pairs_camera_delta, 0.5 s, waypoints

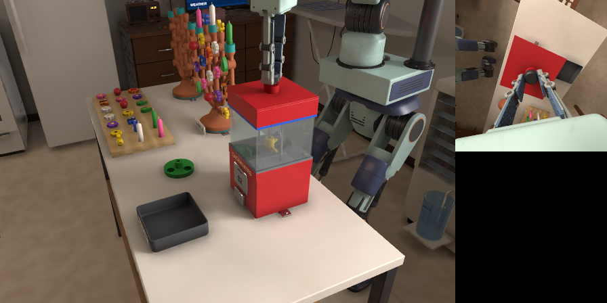R 92 -169 788, 2 86 50, -47 45 -76, 32. Base. Camera 578, -3 -86 -51

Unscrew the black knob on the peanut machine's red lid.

position x=-1 y=+1 z=+0 rotation rx=-1.4 ry=-53.8 rz=-31.1 grip=-11 | base forward=+0 left=+0 turn_left=+0.0
